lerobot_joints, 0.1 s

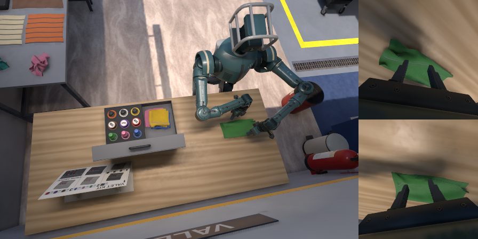R joints 79 13 -88 116 68 -99 81, 352 10 74, 22 -4 -98, -32 94 -11, 50. L joints 100 28 -109 91 104 -73 -101, 480 95 82, -5 -9 -99, 34 -94 6, 50. Torso joints 364. Base. Camera 678 -597 1287, -29 16 -94, 20 98 10
{"right_j1.pos": 78.6, "right_j2.pos": 12.8, "right_j3.pos": -88.2, "right_j4.pos": 115.6, "right_j5.pos": 67.8, "right_j6.pos": -98.8, "right_j7.pos": 81.4, "right_grip.pos": 45, "left_j1.pos": 100.0, "left_j2.pos": 27.6, "left_j3.pos": -109.4, "left_j4.pos": 90.7, "left_j5.pos": 104.2, "left_j6.pos": -72.5, "left_j7.pos": -101.0, "left_grip.pos": 46, "t1.pos": 364.1, "forward.pos": 0.0, "left.pos": 0.0, "turn_left.pos": 0.0}

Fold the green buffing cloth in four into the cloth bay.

{"right_j1.pos": 77.0, "right_j2.pos": 10.4, "right_j3.pos": -87.1, "right_j4.pos": 112.3, "right_j5.pos": 67.3, "right_j6.pos": -98.9, "right_j7.pos": 88.4, "right_grip.pos": 45, "left_j1.pos": 98.8, "left_j2.pos": 22.1, "left_j3.pos": -109.2, "left_j4.pos": 83.7, "left_j5.pos": 106.9, "left_j6.pos": -75.8, "left_j7.pos": -111.1, "left_grip.pos": 46, "t1.pos": 363.0, "forward.pos": -0.1, "left.pos": 0.0, "turn_left.pos": 0.0}
